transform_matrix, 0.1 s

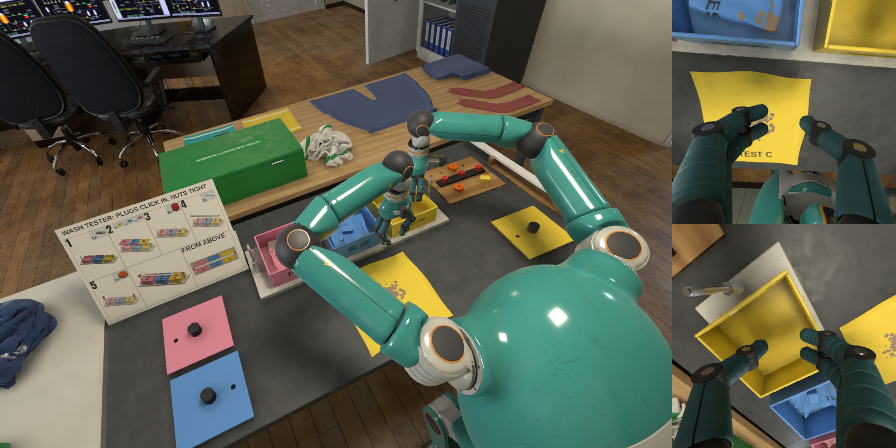R 563 -54 141, 0 0 -100, -86 51 0, 35, tips 0 -26 145, 12 25 147, -12 26 146. L 441 97 140, 0 0 -100, -1 -100 0, 34, tips 0 26 146, 12 -25 147, -12 -25 147. Base. Camera -93 467 850, 66 -25 -71, -43 -90 -9
right matrix: -0.508 -0.861 -0.003 0.563 -0.861 0.508 0.004 -0.054 -0.002 0.005 -1.000 0.141; gripper: 0.035; thumb: 0.000 -0.026 0.145; index: 0.012 0.025 0.147; middle: -0.012 0.026 0.146
left matrix: 1.000 -0.006 0.000 0.441 -0.006 -1.000 -0.001 0.097 0.000 0.001 -1.000 0.140; gripper: 0.034; thumb: 0.000 0.026 0.146; index: 0.012 -0.025 0.147; middle: -0.012 -0.025 0.147
base: 0.000 0.000 0.000

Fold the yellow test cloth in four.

right matrix: -0.515 -0.857 -0.003 0.559 -0.857 0.515 0.004 -0.053 -0.002 0.005 -1.000 0.141; index: 0.012 0.025 0.146
left matrix: 1.000 -0.006 0.000 0.441 -0.006 -1.000 0.000 0.097 0.000 0.000 -1.000 0.139; gripper: 0.035
